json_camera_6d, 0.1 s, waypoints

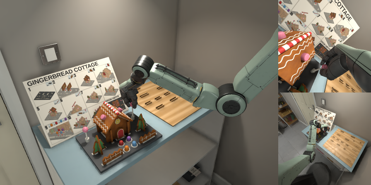R -35 56 978, 18 82 55, -62 -34 71, 13, tips 19 39 148, 30 70 150, 7 73 150, -13 52 67. Camera 631, -4 -87 -50
{"arm": {"position": [-0.035, 0.056, 0.978], "rotation": [-0.765, 0.466, -0.445, -0.619, -0.343, 0.707], "gripper": 0.013, "thumb": [0.019, 0.039, 0.148], "index": [0.030, 0.070, 0.150], "middle": [0.007, 0.073, 0.150], "ring": [-0.013, 0.052, 0.067]}}

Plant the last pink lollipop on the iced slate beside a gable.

{"arm": {"position": [-0.035, 0.055, 0.973], "rotation": [-0.764, 0.502, -0.406, -0.622, -0.402, 0.672], "gripper": 0.000, "thumb": [0.019, 0.051, 0.145], "index": [0.030, 0.066, 0.149], "middle": [0.008, 0.066, 0.147], "ring": [-0.013, 0.051, 0.068]}}
